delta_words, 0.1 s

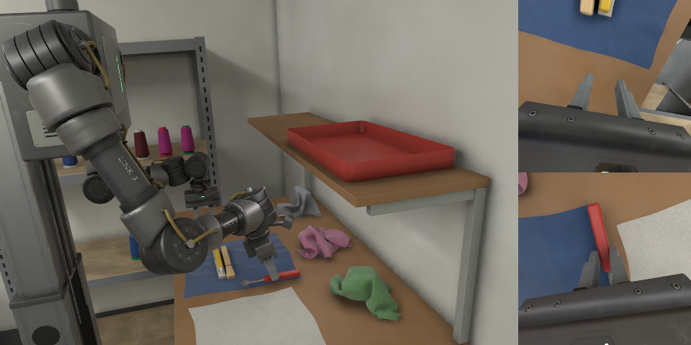R -1 556 872, 25 97 5, 22 0 -98, 17. L -218 525 1145, 0 100 0, -98 0 -21, 35. Base. Camera 592, -2 30 95, 100 7 0

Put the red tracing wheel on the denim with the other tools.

R left 2 away 3 close 5 L right 0 B500500500
